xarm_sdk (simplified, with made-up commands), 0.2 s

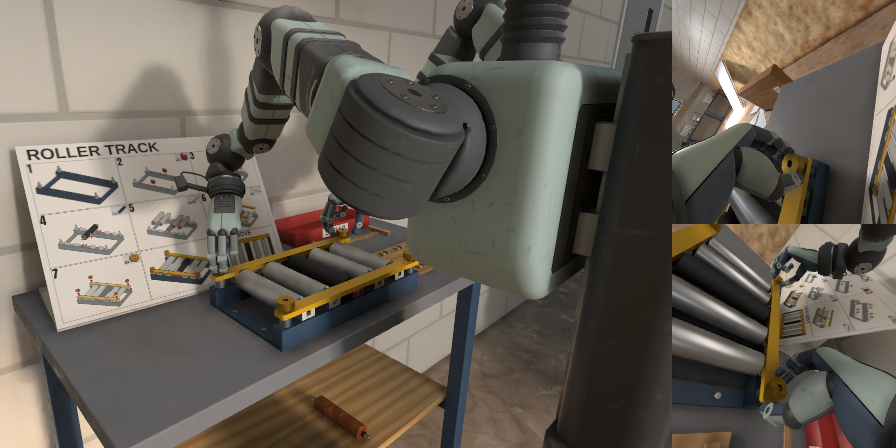R 473 -157 73, -1 0 -100, 54 84 0, 36, tips 13 15 104, 20 64 105, 5 64 105, -9 34 55. L 476 143 74, -1 0 -100, 81 -58 -1, 19, tips 12 -24 104, 20 -56 105, 5 -54 105, -8 -34 49. Base. Camera -173 524 375, 67 -68 -29, -71 -71 2
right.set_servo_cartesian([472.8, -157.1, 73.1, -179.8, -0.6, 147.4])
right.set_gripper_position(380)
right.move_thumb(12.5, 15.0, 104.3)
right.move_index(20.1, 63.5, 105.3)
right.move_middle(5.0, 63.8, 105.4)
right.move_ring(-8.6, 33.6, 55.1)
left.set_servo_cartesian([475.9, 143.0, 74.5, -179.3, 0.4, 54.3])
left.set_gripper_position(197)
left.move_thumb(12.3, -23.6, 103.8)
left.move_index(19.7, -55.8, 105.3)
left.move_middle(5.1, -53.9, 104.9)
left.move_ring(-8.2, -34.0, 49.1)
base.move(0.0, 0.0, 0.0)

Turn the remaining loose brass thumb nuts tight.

right.set_servo_cartesian([472.9, -156.9, 73.0, -179.8, -0.6, 147.4])
right.set_gripper_position(386)
right.move_thumb(11.9, 14.4, 104.5)
right.move_index(20.0, 64.5, 105.6)
right.move_middle(5.0, 63.7, 105.4)
right.move_ring(-8.6, 33.7, 54.9)
left.set_servo_cartesian([477.4, 143.9, 74.8, -179.6, 0.1, 54.3])
left.set_gripper_position(183)
left.move_thumb(12.3, -23.6, 102.8)
left.move_index(20.8, -55.7, 105.3)
left.move_middle(4.1, -53.9, 104.9)
left.move_ring(-8.2, -34.0, 50.5)
base.move(0.1, 0.0, 0.0)
